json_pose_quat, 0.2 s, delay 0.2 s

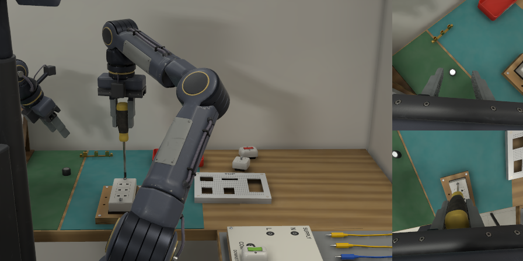R 466 23 207, -1 1 -100, 18 -98 -1, 29. L 512 240 144, 49 -25 -84, -45 -89 0, 50. Base. Camera -839 -609 726, 89 30 -35, 32 -95 0
{"right": {"position": [0.466, 0.023, 0.207], "rotation": [0.005, -0.996, -0.091, 0.002], "gripper": 0.029}, "left": {"position": [0.512, 0.240, 0.144], "rotation": [0.066, 0.932, -0.224, 0.279], "gripper": 0.050}, "base": [0.000, 0.000, 0.000]}

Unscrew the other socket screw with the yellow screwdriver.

{"right": {"position": [0.466, 0.024, 0.211], "rotation": [0.004, -0.959, 0.283, -0.002], "gripper": 0.000}, "left": {"position": [0.511, 0.240, 0.144]}}
